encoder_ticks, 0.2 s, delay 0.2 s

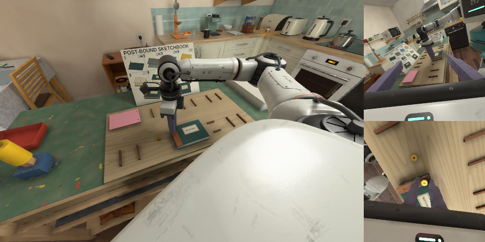R joints 81 62 -80 116 -93 94 17, 405 -276 59, 0 0 -100, 60 -80 0, 27. L joints 31 44 -4 91 132 -91 103, 439 196 251, -4 -100 -7, -96 6 -27, 128. Torso joints 355. Base. Head -45 46. Camera 127 -56 465, 49 -49 -72, -70 -71 0
2975,2753,1135,3370,994,3115,2237,27,2395,2553,2005,3085,3551,1017,3218,128,355,0,0,2048,1540,2572

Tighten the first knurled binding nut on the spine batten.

2976,2754,1132,3371,993,3112,1658,27,2394,2553,2005,3085,3551,1017,3216,128,356,0,0,2048,1542,2572
